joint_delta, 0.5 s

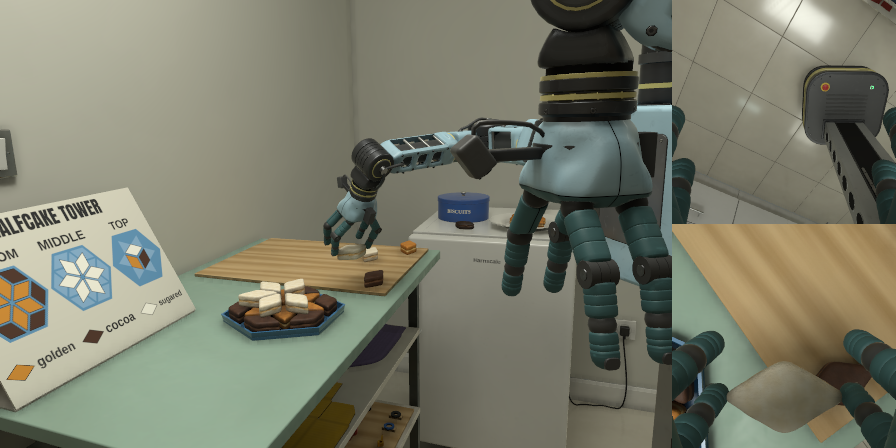R joints 107 93 -110 118 -121 88 1, 416 -506 116, 20 -44 -88, -91 -42 1, 69, tips 19 -43 131, 19 43 132, -19 44 131, -19 -44 131. L joints 119 81 -90 119 -71 112 -48, 360 336 270, 0 0 -100, 0 -100 0, 112, tips 19 66 131, 19 -66 131, -19 -66 131, -19 66 131. Torso joints 728. Base. Camera 569 688 419, -10 -97 -21, -99 11 -4

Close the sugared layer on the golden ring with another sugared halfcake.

R479154472290633569825501t500500500i500500500m500494501r500507500 L502501501500502502501500 T499 B500500500
